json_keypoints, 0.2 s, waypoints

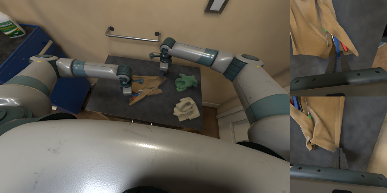R 603 -38 805, 0 0 -100, 100 -2 0, 2. L 420 163 775, 0 1 -100, -97 -25 0, 14. Base. Camera 116 10 1470, 41 6 -91, 15 -99 0
{"right": {"points": [602.4, -37.7, 925.3, 592.0, -37.9, 805.3, 613.9, -38.4, 805.4]}, "left": {"points": [419.7, 162.7, 895.3, 403.3, 159.1, 775.3, 436.7, 167.6, 775.4]}, "base": [0.0, 0.0, 0.000]}

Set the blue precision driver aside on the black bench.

{"right": {"points": [602.2, -37.7, 925.5, 591.4, -37.9, 805.4, 614.3, -38.4, 805.5]}, "left": {"points": [414.5, 183.2, 896.4, 400.2, 180.0, 776.4, 429.2, 187.4, 776.4]}, "base": [0.1, 0.0, 0.000]}
